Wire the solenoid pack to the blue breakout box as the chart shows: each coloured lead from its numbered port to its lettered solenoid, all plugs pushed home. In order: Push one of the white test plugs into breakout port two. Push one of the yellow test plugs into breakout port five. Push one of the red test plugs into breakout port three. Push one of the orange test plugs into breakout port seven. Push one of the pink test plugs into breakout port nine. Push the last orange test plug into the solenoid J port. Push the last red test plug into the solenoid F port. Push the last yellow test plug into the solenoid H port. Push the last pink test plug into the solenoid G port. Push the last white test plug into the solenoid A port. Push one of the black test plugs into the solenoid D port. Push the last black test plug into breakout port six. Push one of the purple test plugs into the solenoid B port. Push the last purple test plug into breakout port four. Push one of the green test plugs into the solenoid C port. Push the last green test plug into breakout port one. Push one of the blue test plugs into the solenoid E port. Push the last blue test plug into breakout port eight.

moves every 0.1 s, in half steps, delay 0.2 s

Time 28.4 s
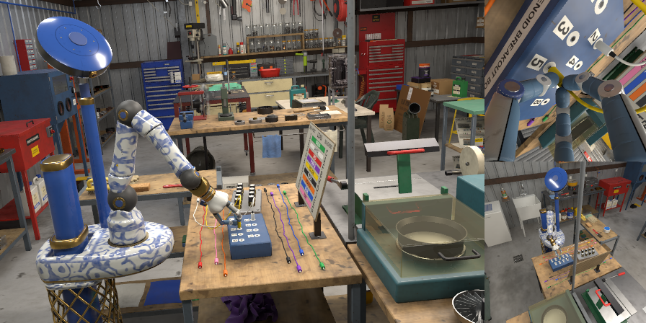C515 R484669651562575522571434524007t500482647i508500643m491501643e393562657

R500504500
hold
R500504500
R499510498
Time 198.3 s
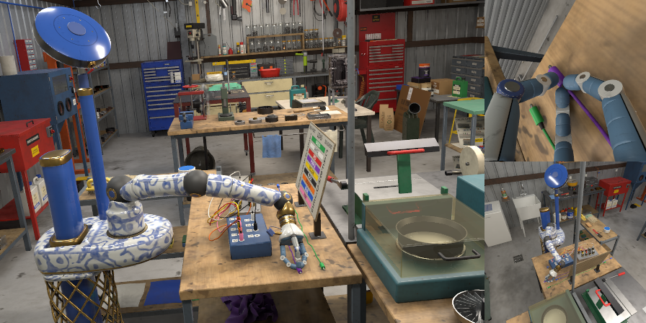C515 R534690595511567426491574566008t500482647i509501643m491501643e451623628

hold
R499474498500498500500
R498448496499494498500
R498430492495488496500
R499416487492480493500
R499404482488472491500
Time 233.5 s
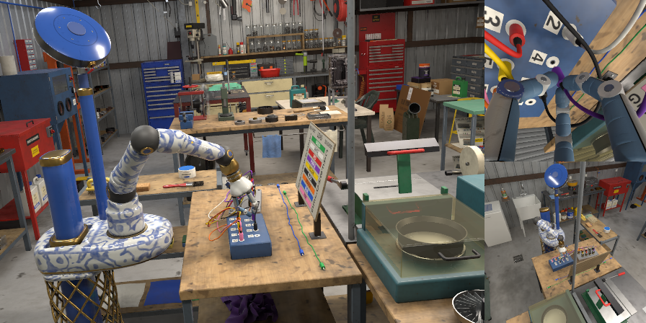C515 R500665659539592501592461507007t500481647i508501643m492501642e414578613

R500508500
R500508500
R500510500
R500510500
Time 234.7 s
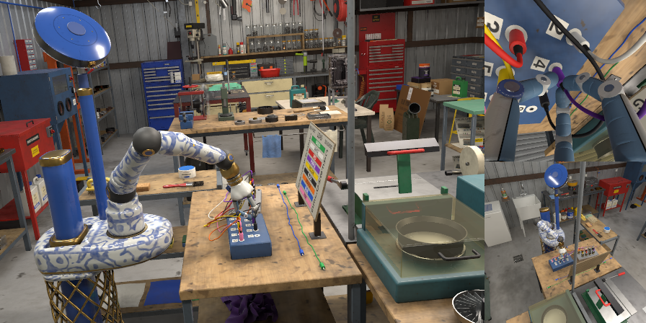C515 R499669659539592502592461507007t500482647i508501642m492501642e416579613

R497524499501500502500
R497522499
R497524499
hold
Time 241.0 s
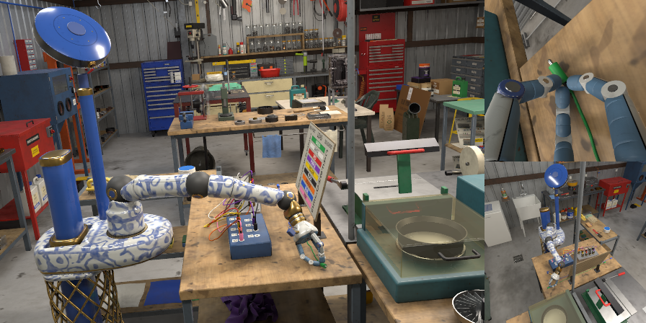C515 R554689599537566435467575558002t500487644i508504643m494500640e453626631

Ri505504503m486514509
Rm492509504
Ri505505503m492509504
R501512497i505505503m492510504
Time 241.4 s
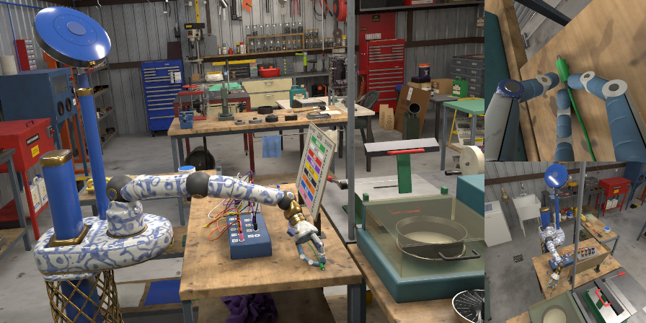C515 R554689599537566435467575558014t500483647i512506645m487505645e453625631

R502516499i505506503
Rm491511505
Ri506508504m491512505
Rm491513505
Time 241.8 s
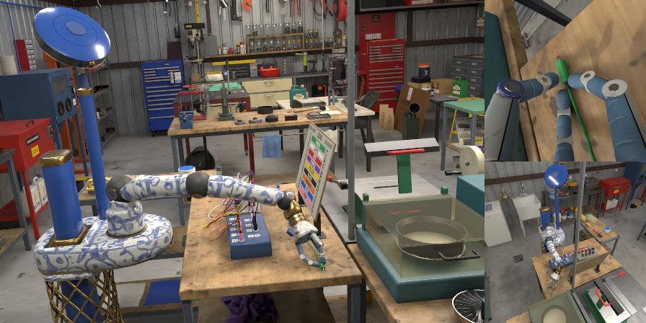C515 R554689599537566435468575558014t500483647i513505645m487505645e453626631

R501516497i507509504m490514505
Ri507510505m490515505
Ri508511505m489515505
R502514499m489516505
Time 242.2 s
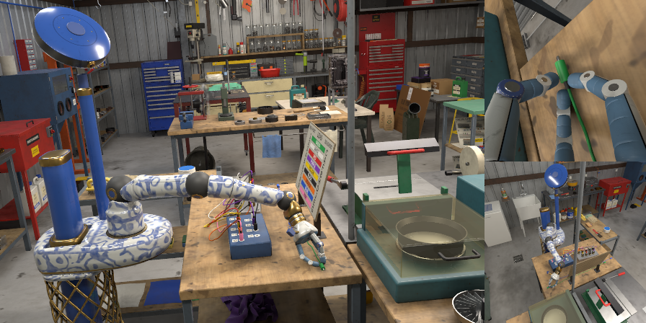C515 R554689599537566435468575558014t500483647i513505645m487505645e453626631

R502512499i509512505m489517505
R502512499
R502512499i510512505m489517505
hold
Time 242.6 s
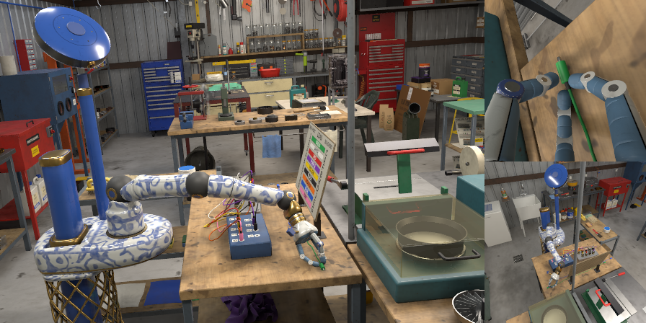C515 R554689599537566435468575558015t500483647i512507646m486507646e453625631

Ri511511504m488516505
Ri505504503m495508504
Ri483490489m516490490
hold
Ri484492490m515493491
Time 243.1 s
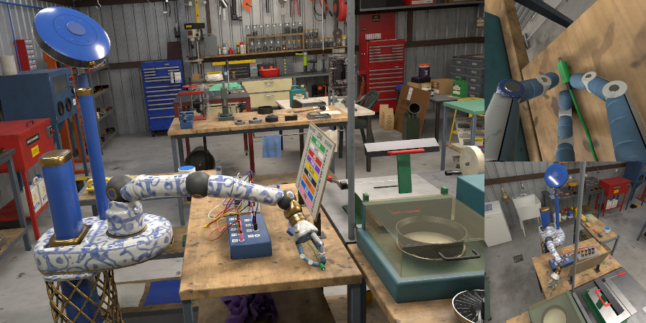C515 R554689599537566435468575558014t500483647i512506646m487506646e453625631

Rt500501500i490498495m509500496
Ri489497494m510500496
Ri489496493m511499495
hold
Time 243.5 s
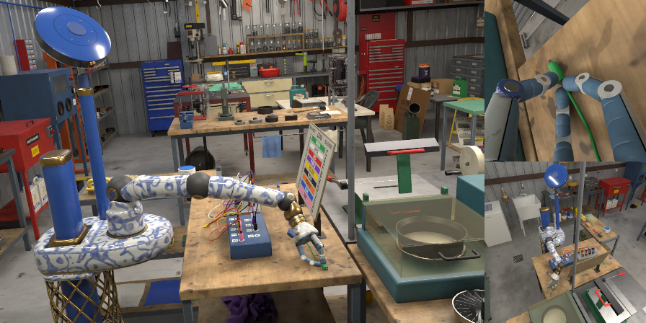C515 R554690599537567435467575558007t500482647i508501643m491501643e453626631

hold
hold
Ri486496491m516496491
Ri482495489m518496490
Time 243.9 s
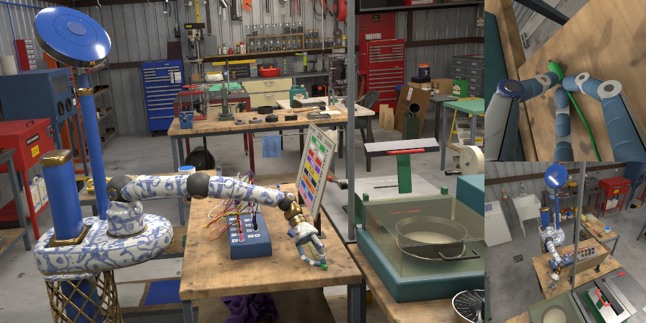C515 R554690599537567435467575558007t500482647i508501642m491501643e453626631

hold
Ri482496489
hold
hold
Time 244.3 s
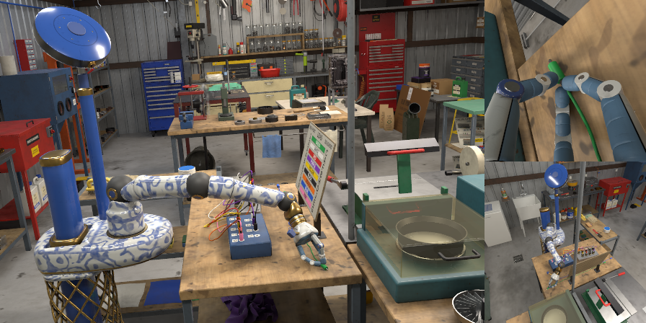C515 R554690599537567435467575558007t500482647i507500642m492500642e453626631

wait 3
R500494500i509510505m491509505
R500490500t500502499i511511505m490511505
R500492500i511513505m489512505
Ri509509504m492510504
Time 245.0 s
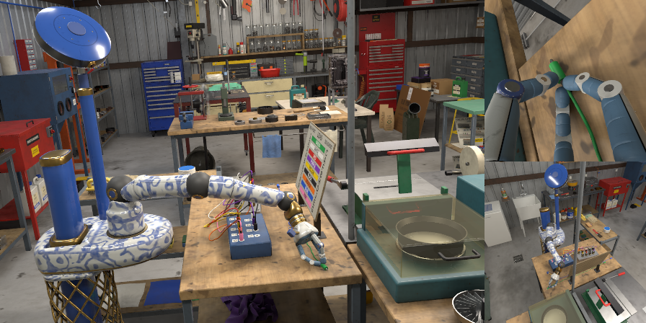C515 R554690599537567435467575558009t500482647i509503644m490503644e453626631

Ri507507503m494508503
hold
R500506500i505506502m496506502
R501504497i504505502
R502502495
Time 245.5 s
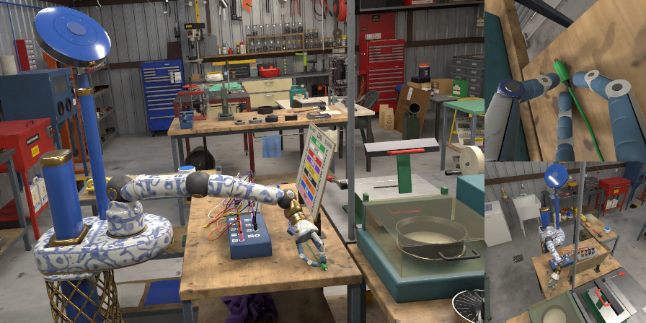C515 R554688599537566435467575558020t500484646i516510647m484509647e453625631

R502504492i503504502m497505502
R502506492m497503502
R502510495i502502501m498502501
R501514497i501501501
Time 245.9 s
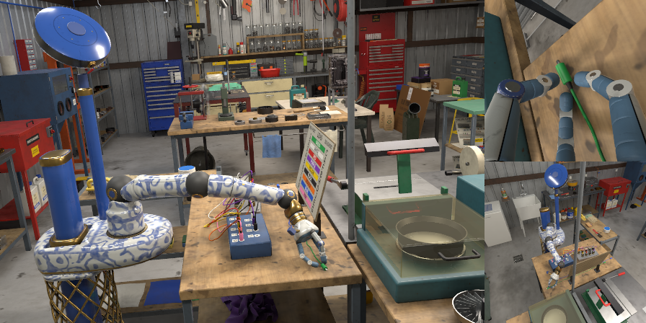C515 R554688598537567435467575558022t500484646i517511647m483511647e453625631

R501514497m499502501
Ri500503501
Rm500504501
Ri499504501
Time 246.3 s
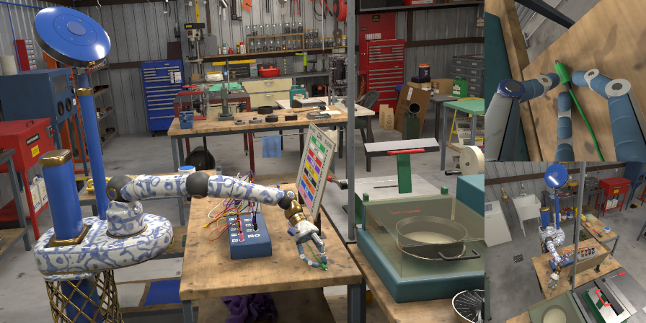C515 R554688598537567435467575558020t500483646i517508647m483508647e453626631

Ri491497500m509496500
Ri483492492m516492492
Ri486493492
Ri494497496m507498496
Ri494500498m508501497
hold
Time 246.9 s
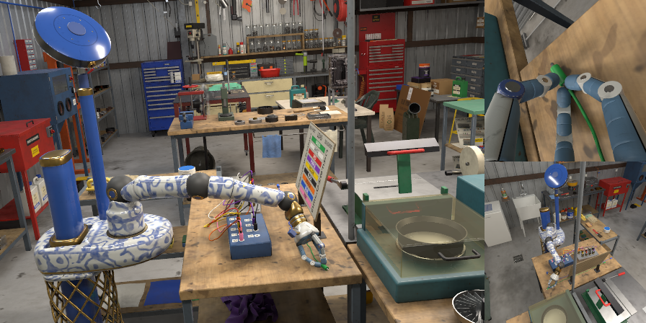C515 R554690597537567435467574558007t500483646i509502644m491502644e453626631

Ri492499497m509500496
hold
hold
hold
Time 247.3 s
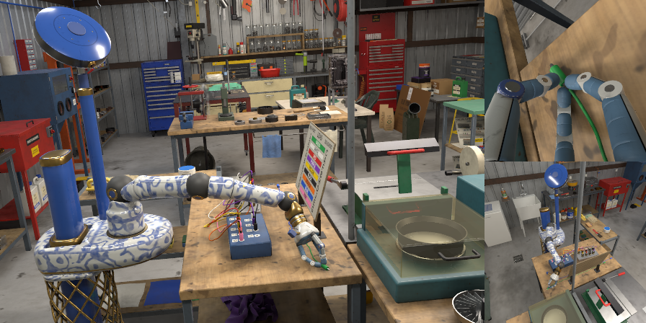C515 R554690597537567435467575558007t500484646i509503645m492503644e453626631

Ri483493488m517493488
Ri482493488
hold
Ri483497491m516497491
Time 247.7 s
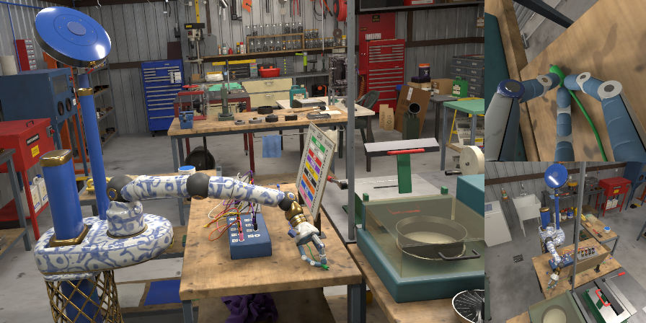C515 R554690597537567435467575558006t500483647i509500643m492500643e453626631

hold
Ri484498491
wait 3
R499474498
R500444496498498496500
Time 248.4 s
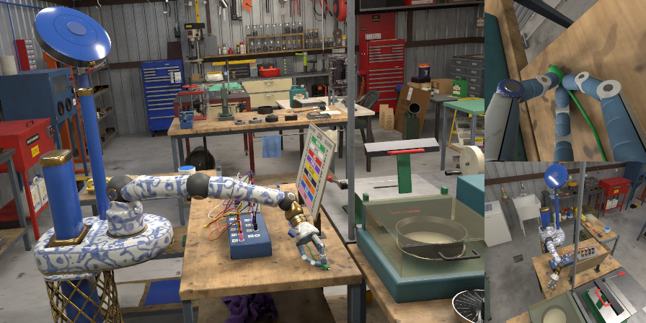C515 R554690597537567435467575558007t500483647i509500643m492500643e453626631

R497424490494492494500
R497410486488488491500
R495398478482486485500e463434459
R493388474478484480500e456436453
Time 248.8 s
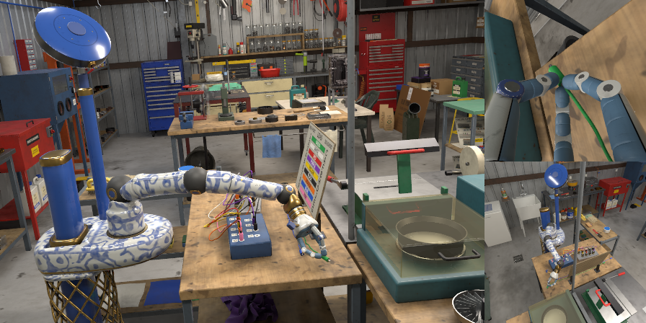C515 R554679596540564435468577555007t500483647i508500643m492500643e450619628

R493384474474484478500e453444455
R494384476470484475500e456446465
R496384477468486474500
R496384480468490474500
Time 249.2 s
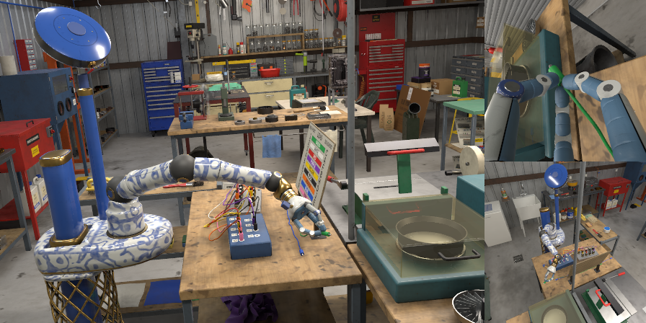C515 R553652590557543430475590535006t500483647i509500643m492500643e439602617

R497384486469492474500
R498384488471494473500
R500382491472496474500
R501382493473498476500
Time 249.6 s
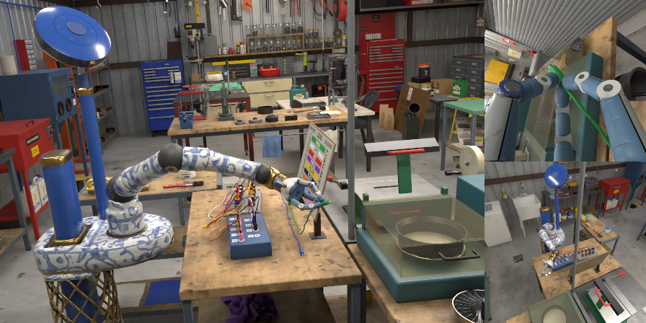C515 R552628587567518428489598514006t500483647i509500643m492500643e433594616

R501382493474498478500
R499380494477500479500
R500382496479500479500
R501382497480500481500
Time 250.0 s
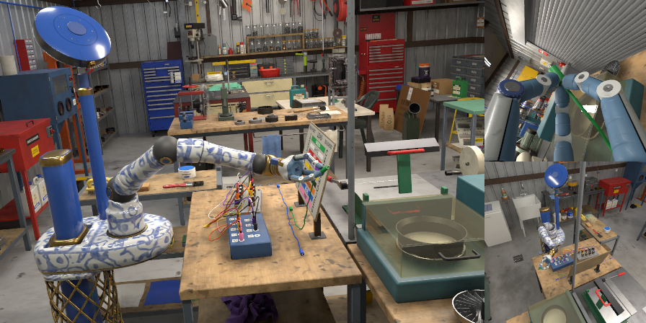C515 R552598585570488429508599492006t500483647i509500643m492500643e430586618

R501382497480500481500
R499382498481500483500
R500380500481498483500
R502382499484498484500
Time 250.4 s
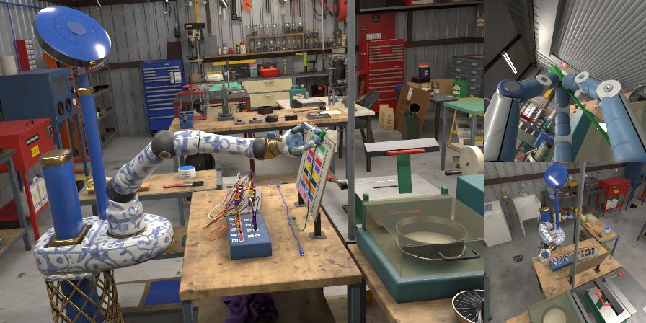C515 R552575585567471432520596480006t500483647i509500643m492500643e429584620

R502390499485500485500
R502400499486500487500
R500416500490500490500
R500432500492500490500
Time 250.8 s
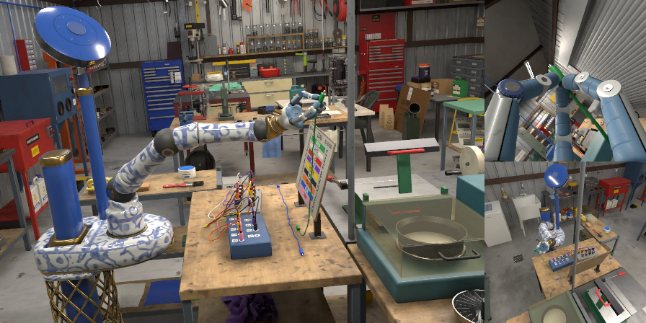C515 R552548585563456436531590469006t500483647i509500643m492500643e431583624

R500450500494500494500
R502468499495500496500
R500484500
hold
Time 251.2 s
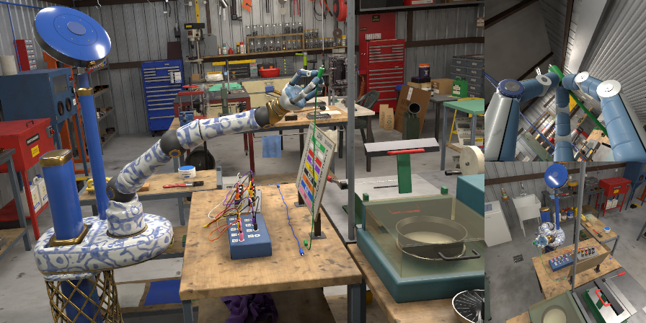C515 R552532585560448439537585463006t500483647i509500643m492500643e436586629

R500498500
hold
hold
hold
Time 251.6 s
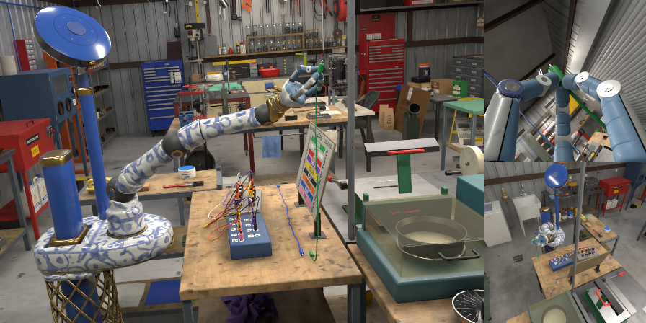C515 R552530585559447440538585462006t500483647i509500643m492500643e437587630

hold
hold
hold
hold
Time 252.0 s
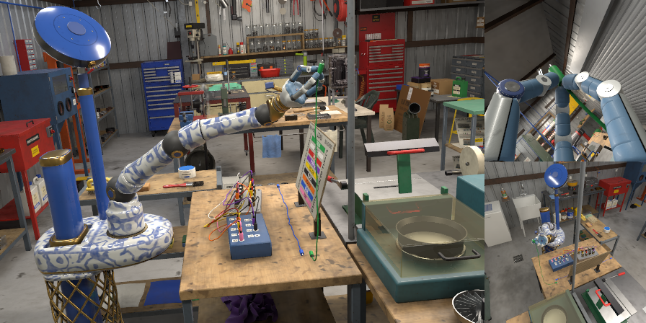C515 R552530585559447440538585462006t500483647i509500643m492500643e437587630

hold
hold
hold
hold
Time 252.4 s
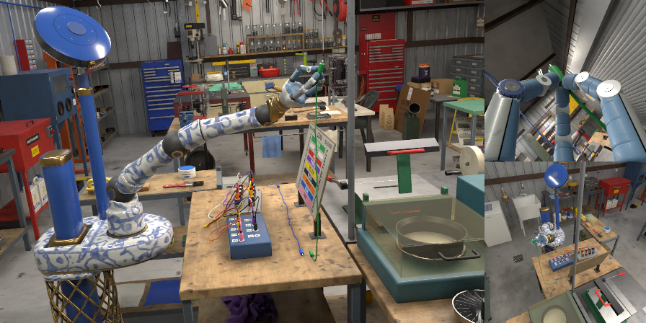C515 R552530585559447440538585462006t500483647i509500643m492500643e437587630

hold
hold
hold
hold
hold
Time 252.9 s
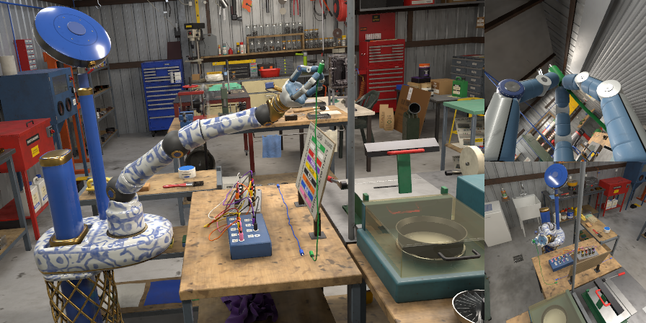C515 R552530585559447440538585462006t500483647i509500643m492500643e437587630

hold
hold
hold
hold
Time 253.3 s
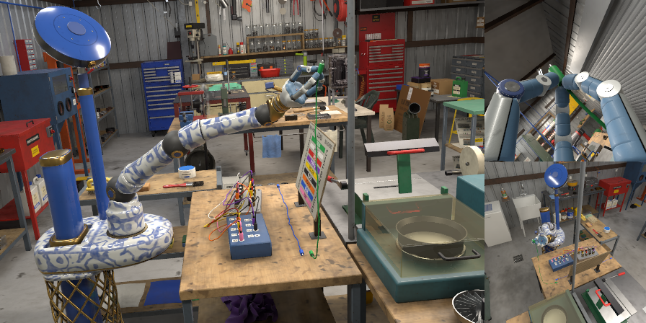C515 R552530585559447440538585462006t500483647i509500643m492500643e437587630

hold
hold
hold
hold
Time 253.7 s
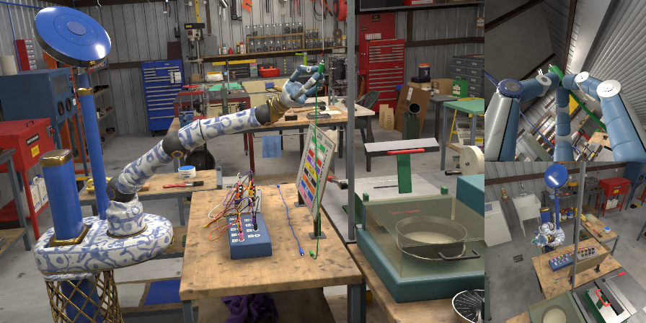C515 R552530585559447440538585462006t500483647i509500643m492500643e437587630

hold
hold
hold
R495496516495492507500
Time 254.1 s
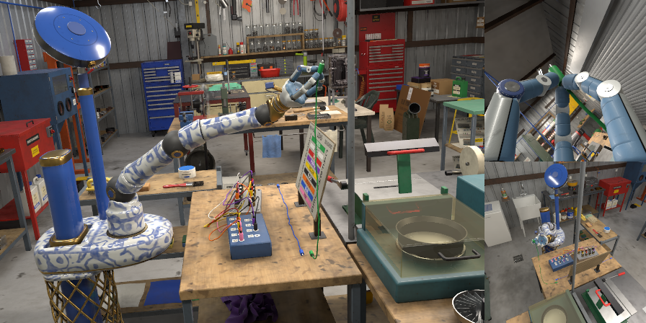C515 R552530585559447440538585462006t500483647i509500643m492500643e437587630

R494492535491486516500
R489486547489486517500
R492484552491486516500
R492478557493484516500
